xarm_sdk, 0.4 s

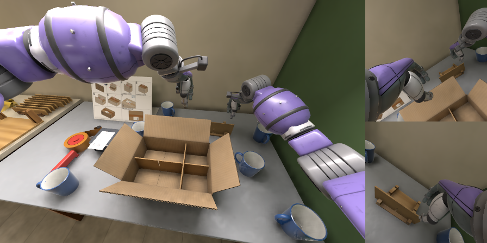R 695 -172 953, -1 0 -100, 100 1 -1, 31, tips 15 24 124, 23 69 125, 7 70 125, -10 41 66. L 538 45 1109, 6 -11 -99, -99 9 -7, 30, tips 15 -24 124, 23 -69 125, 7 -69 125, -10 -40 66. Base. Head 7 41. Camera 163 11 1338, 75 10 -66, 13 -99 0
right.set_servo_cartesian([695.1, -172.1, 953.2, -179.7, -0.3, 90.7])
right.set_gripper_position(271)
right.move_thumb(15.3, 23.9, 124.0)
right.move_index(23.4, 69.2, 125.3)
right.move_middle(6.6, 69.6, 125.0)
right.move_ring(-10.0, 40.6, 66.0)
left.set_servo_cartesian([538.1, 44.5, 1109.4, -176.1, -5.8, -95.3])
left.set_gripper_position(268)
left.move_thumb(14.8, -24.0, 124.4)
left.move_index(23.3, -68.9, 125.3)
left.move_middle(6.6, -69.5, 125.1)
left.move_ring(-10.0, -39.9, 65.7)
base.move(0.0, 0.0, 0.0)
head.move(7.5, 41.2)

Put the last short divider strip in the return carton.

right.set_servo_cartesian([700.0, -178.1, 946.6, -180.3, 0.1, 87.1])
right.set_gripper_position(268)
right.move_thumb(15.4, 23.9, 124.0)
right.move_ring(-9.9, 40.6, 66.1)
left.set_servo_cartesian([538.1, 44.7, 1109.4, -176.1, -5.9, -95.3])
left.set_gripper_position(267)
left.move_thumb(14.7, -24.0, 124.4)
left.move_ring(-10.0, -40.0, 65.3)
